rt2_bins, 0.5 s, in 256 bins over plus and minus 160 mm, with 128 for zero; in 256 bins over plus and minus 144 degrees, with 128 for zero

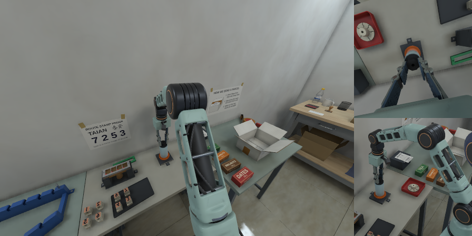R 600 -15 1010, 0 1 -100, -16 99 1, 32. Base. Camera 5 104 1541, 81 -30 -50, -34 -94 0

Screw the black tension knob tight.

0 128 128 128 128 128 128 152 128 128 128
